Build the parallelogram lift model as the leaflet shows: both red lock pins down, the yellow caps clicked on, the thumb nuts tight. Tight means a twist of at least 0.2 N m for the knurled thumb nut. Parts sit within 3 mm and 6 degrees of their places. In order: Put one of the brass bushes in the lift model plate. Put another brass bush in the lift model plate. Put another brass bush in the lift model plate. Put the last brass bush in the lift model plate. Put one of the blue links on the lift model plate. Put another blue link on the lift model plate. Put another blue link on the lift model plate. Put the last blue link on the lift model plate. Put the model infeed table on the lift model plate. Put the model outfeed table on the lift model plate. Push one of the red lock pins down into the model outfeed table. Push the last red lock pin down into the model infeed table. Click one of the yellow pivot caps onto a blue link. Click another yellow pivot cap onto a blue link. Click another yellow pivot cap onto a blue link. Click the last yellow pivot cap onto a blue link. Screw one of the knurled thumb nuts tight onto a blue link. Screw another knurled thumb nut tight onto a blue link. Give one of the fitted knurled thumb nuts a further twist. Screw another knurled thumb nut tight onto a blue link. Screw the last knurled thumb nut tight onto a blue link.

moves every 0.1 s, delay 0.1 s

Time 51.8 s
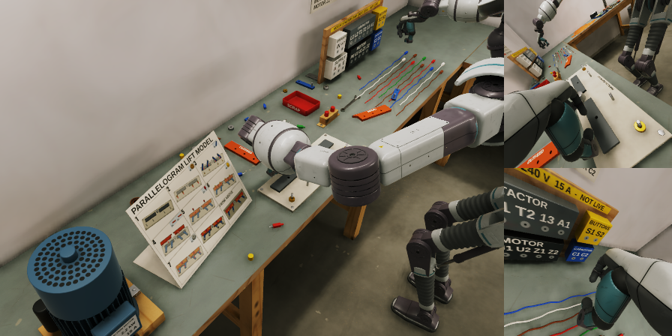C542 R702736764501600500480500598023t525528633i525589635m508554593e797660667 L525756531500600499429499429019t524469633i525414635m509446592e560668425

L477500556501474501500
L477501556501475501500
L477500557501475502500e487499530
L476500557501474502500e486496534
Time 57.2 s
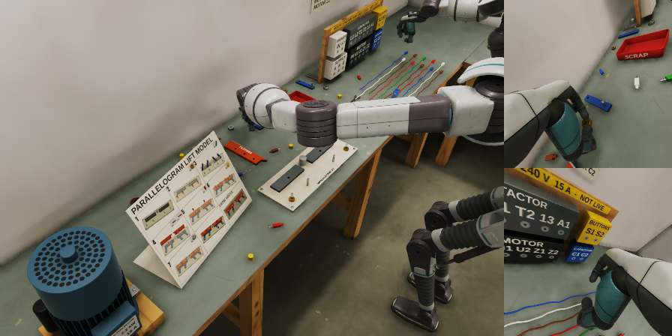C542 R702736764501600500480500598023t525528633i525589635m508554593e797660667 L498760602499600500515500401006t524462633i527425635m509446580e545669479

L535490449500524499500e508502450
L536497448500524498500e510504453
L537501447499523498500e511504456
L536501448499523498500e512503459
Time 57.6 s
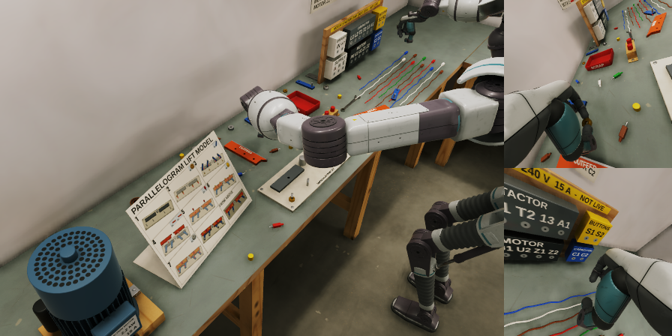C542 R702735763501600500480500598023t525528633i525589635m508554593e797660667 L512755582498600500482500402007t524462633i527425635m509445579e548669458

L537501447499524499500e513502461
L536500448500524499500e514498462
L536500447499524498500
L537501447499524498500
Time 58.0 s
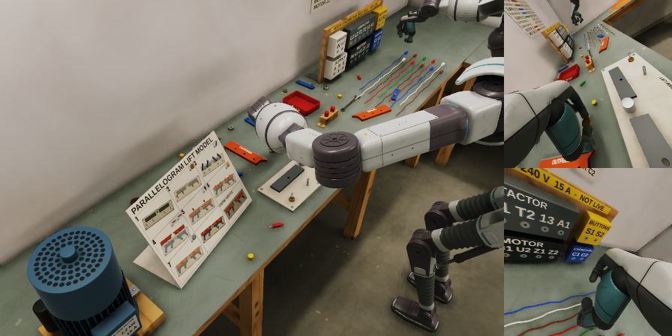C542 R702735764500600500480500598023t525528633i525589635m508554593e797660667 L526755560498600501451500413007t524462633i527425635m509445579e553669440

L537501448499524498500
L536502449499523499500e516494469
L534504450499521499500
L529505457499514499500
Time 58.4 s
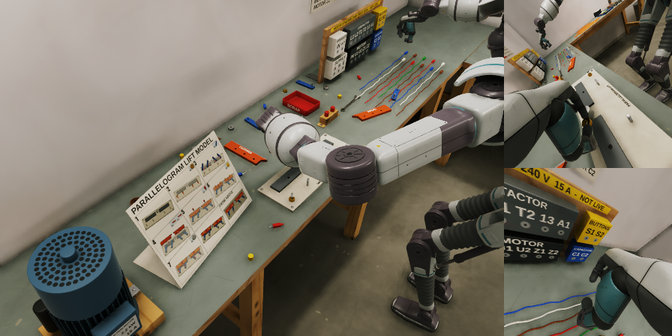C542 R702735764500600500480500598023t525528633i525589635m508554593e797660667 L541755539499600501425500434007t524462633i527425635m509445579e560668426

L524507466
L515509479
L507510489
L503508497
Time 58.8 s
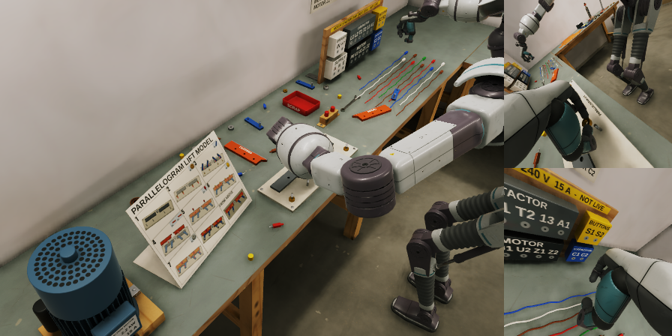C542 R702735763500600500480500598023t525528633i525589635m508554593e797660667 L551758524499600501418500443007t524462633i527425635m509445579e567667416

L501506499499500499500
L500503500
hold
hold
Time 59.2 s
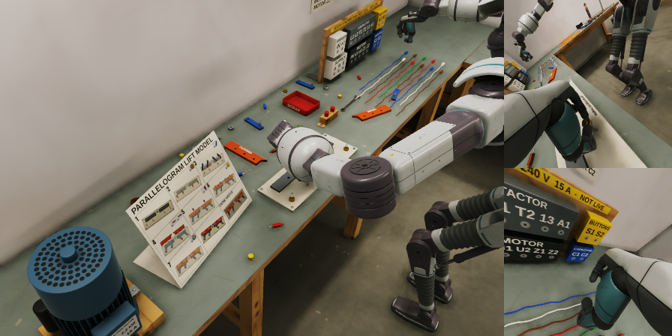C542 R702736764501600500480500598023t525528633i525589635m508554593e797660667 L552760523500600500418500443007t524462633i527425635m509445579e567668416

L500504499501500500500
L500508499
L499508499501500500500
L499506500
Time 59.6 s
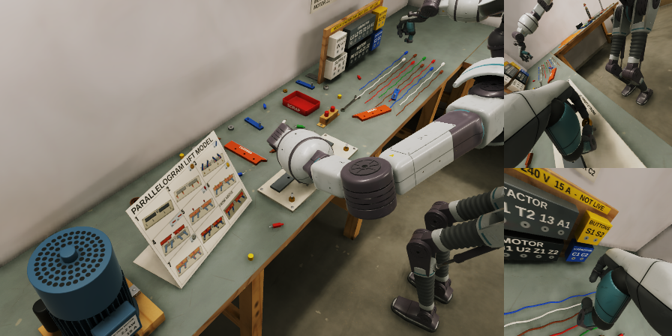C542 R702735764501600500480500598023t525528633i525589635m508554593e797660667 L552762523500600501418501443007t524462633i527425635m509445579e567668416

L500506500
L501508500
L500512500
L500514500
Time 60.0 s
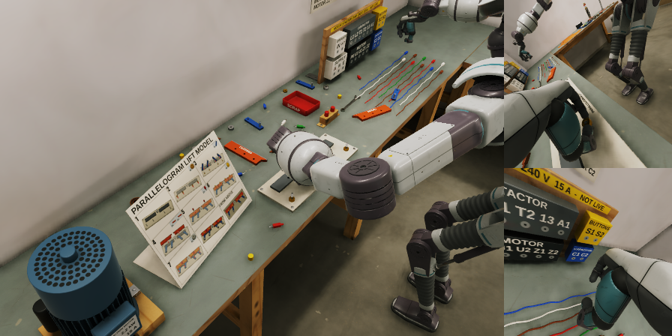C542 R702735764501600500480500598023t525528633i525589635m508554593e797660667 L552765523500600501418501443007t524462633i527425635m509445579e566669416

L500515500
L500513500e497499504
L500510500e498500503
L500505500t500496498i501505498e499501502
